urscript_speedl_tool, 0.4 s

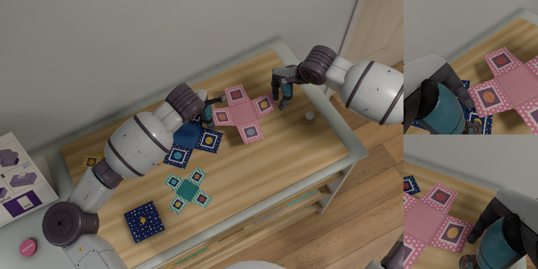R 154 1177 692, -12 95 -30, -31 25 92, 11, tips 22 36 154, 23 80 155, 9 54 93. L -75 1178 626, 26 94 -21, 21 -26 -94, 12, tips 22 -36 153, 23 -81 155, 8 -54 93. Base. Camera 1342, -8 90 44, 100 9 0

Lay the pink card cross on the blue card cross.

speedl(in_tool([0.210, -0.028, 0.053, -0.12, 0.14, 0.55]), a=5) # right
rq_move(231) # right
set_thumb([0.000, 0.000, 0.000]) # right
set_index([0.000, 0.000, 0.000]) # right
set_middle([0.000, 0.000, 0.000]) # right
speedl(in_tool([-0.192, -0.086, -0.065, -0.12, -0.15, 0.55]), a=5) # left
rq_move(231) # left
set_thumb([0.000, 0.000, 0.000]) # left
set_index([0.000, 0.000, 0.000]) # left
set_middle([0.000, 0.000, 0.000]) # left
set_base([0.000, 0.000, 0.000])
